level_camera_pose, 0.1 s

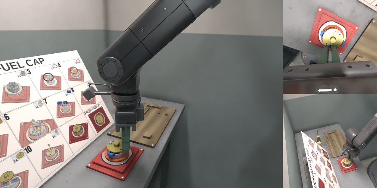R -35 296 402, 0 100 0, -9 0 100, 8. Base. Camera 344, 1 35 94, 100 -2 0
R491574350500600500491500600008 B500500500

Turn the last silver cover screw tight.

R491574351500600500491500600023
